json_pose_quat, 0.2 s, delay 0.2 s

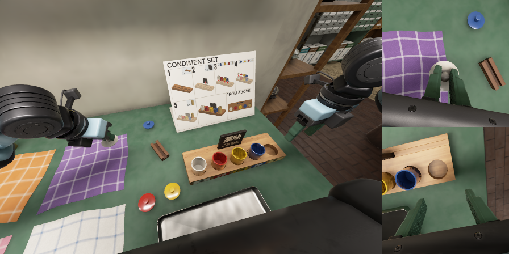R 375 -392 160, 0 -1 -100, 7 -100 1, 66. L 514 200 128, 42 -9 -90, -22 -98 0, 14. Base. Head -12 48. Camera 206 -16 463, 65 -14 -74, -21 -98 0
{"right": {"position": [0.375, -0.392, 0.160], "rotation": [0.007, 0.999, 0.037, 0.001], "gripper": 0.066}, "left": {"position": [0.514, 0.200, 0.128], "rotation": [0.024, 0.969, -0.106, 0.221], "gripper": 0.014}, "base": [0.000, 0.000, 0.000], "head": [-0.209, 0.840]}

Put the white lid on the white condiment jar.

{"left": {"position": [0.478, 0.119, 0.131], "rotation": [0.048, 0.952, -0.211, 0.217], "gripper": 0.012}}
